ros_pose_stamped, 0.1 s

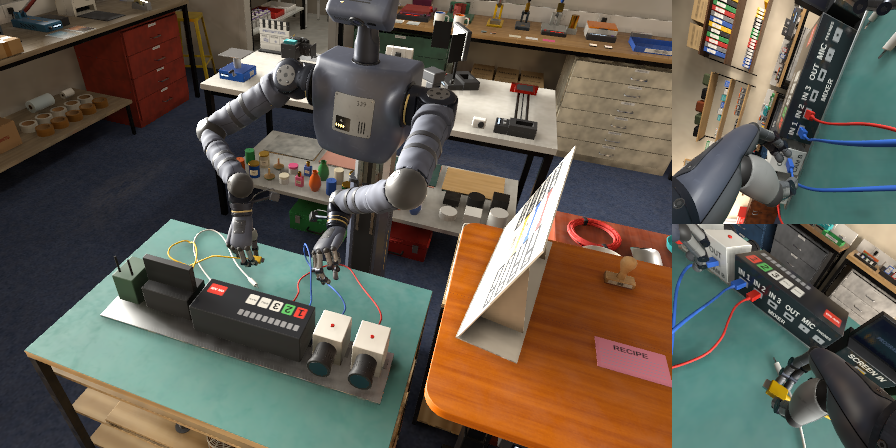R 434 -154 57, -19 12 -97, 94 30 -15, 15, tips 15 31 124, 23 62 125, 5 61 125, -10 40 59, -21 40 53. L 436 101 98, 38 46 -80, -92 22 -32, 28, tips 15 -25 124, 24 -68 125, 6 -69 125, -10 -40 66, -21 -39 60. Base. Camera 1264 497 979, -72 -34 -60, -45 89 4
right_pose: {position: {x: 0.4337, y: -0.1541, z: 0.0572}, orientation: {x: -0.590, y: -0.799, z: 0.011, w: 0.113}}
right_gripper: {position: 0.0154}
right_thumb: {thumb_x: 0.0152, thumb_y: 0.0307, thumb_z: 0.1240}
right_index: {index_x: 0.0229, index_y: 0.0616, index_z: 0.1248}
right_middle: {middle_x: 0.0053, middle_y: 0.0606, middle_z: 0.1248}
right_ring: {ring_x: -0.0095, ring_y: 0.0396, ring_z: 0.0594}
right_little: {little_x: -0.0212, little_y: 0.0401, little_z: 0.0534}
left_pose: {position: {x: 0.4360, y: 0.1007, z: 0.0985}, orientation: {x: -0.623, y: 0.716, z: 0.051, w: 0.312}}
left_gripper: {position: 0.0285}
left_thumb: {thumb_x: 0.0150, thumb_y: -0.0249, thumb_z: 0.1241}
left_index: {index_x: 0.0237, index_y: -0.0682, index_z: 0.1253}
left_middle: {middle_x: 0.0061, middle_y: -0.0686, middle_z: 0.1250}
left_ring: {ring_x: -0.0097, ring_y: -0.0402, ring_z: 0.0661}
left_little: {little_x: -0.0214, little_y: -0.0392, little_z: 0.0599}
base: {forward: 0.0000, left: 0.0000, turn_left: 0.000}

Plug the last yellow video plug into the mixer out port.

right_pose: {position: {x: 0.4343, y: -0.1390, z: 0.0575}, orientation: {x: -0.659, y: -0.734, z: 0.031, w: 0.162}}
right_gripper: {position: 0.0007}
right_thumb: {thumb_x: 0.0182, thumb_y: 0.0563, thumb_z: 0.1143}
right_index: {index_x: 0.0218, index_y: 0.0501, index_z: 0.1202}
right_middle: {middle_x: 0.0051, middle_y: 0.0482, middle_z: 0.1191}
right_ring: {ring_x: -0.0096, ring_y: 0.0402, ring_z: 0.0582}
right_little: {little_x: -0.0211, little_y: 0.0409, little_z: 0.0523}
left_pose: {position: {x: 0.4363, y: 0.1010, z: 0.0982}, orientation: {x: -0.623, y: 0.716, z: 0.051, w: 0.311}}
left_gripper: {position: 0.0290}
left_thumb: {thumb_x: 0.0147, thumb_y: -0.0241, thumb_z: 0.1245}
left_index: {index_x: 0.0236, index_y: -0.0683, index_z: 0.1252}
left_middle: {middle_x: 0.0061, middle_y: -0.0687, middle_z: 0.1249}
left_ring: {ring_x: -0.0098, ring_y: -0.0395, ring_z: 0.0661}
left_little: {little_x: -0.0216, little_y: -0.0389, little_z: 0.0595}
base: {forward: 0.0001, left: 0.0000, turn_left: 0.000}
